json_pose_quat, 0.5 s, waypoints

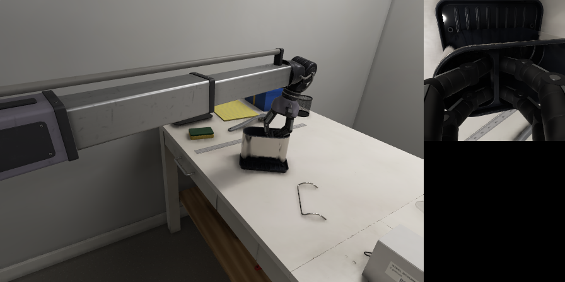R 275 -965 971, 14 19 -97, 57 79 24, 5, tips 18 -9 144, 18 11 146, -18 11 146, -18 -9 144. Camera -348 -359 1394, 77 -43 -48, -48 -88 2
{"arm": {"position": [0.275, -0.965, 0.971], "rotation": [0.038, 0.305, 0.945, 0.115], "gripper": 0.005, "thumb": [0.018, -0.009, 0.144], "index": [0.018, 0.011, 0.146], "middle": [-0.018, 0.011, 0.146], "ring": [-0.018, -0.009, 0.144]}}

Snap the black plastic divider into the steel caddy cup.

{"arm": {"position": [0.275, -0.965, 1.008], "rotation": [0.038, 0.304, 0.945, 0.117], "gripper": 0.004, "ring": [-0.018, -0.009, 0.145]}}
